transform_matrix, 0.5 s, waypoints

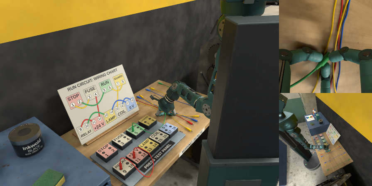R 439 198 5, 50 1 -87, 45 -86 25, 14, tips 0 -15 136, 13 8 136, -14 8 136. Base. Camera -655 310 757, 87 3 -48, 1 -100 -4
matrix: 0.741 0.449 0.500 0.439 0.515 -0.857 0.007 0.198 0.432 0.253 -0.866 0.005; gripper: 0.014; thumb: 0.000 -0.015 0.136; index: 0.013 0.008 0.136; middle: -0.014 0.008 0.136
base: 0.000 0.000 0.000

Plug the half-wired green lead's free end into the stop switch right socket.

matrix: 0.741 0.449 0.500 0.439 0.515 -0.857 0.007 0.198 0.432 0.252 -0.866 0.021; gripper: 0.000; thumb: 0.000 -0.013 0.135; index: 0.010 0.006 0.134; middle: -0.009 0.006 0.134
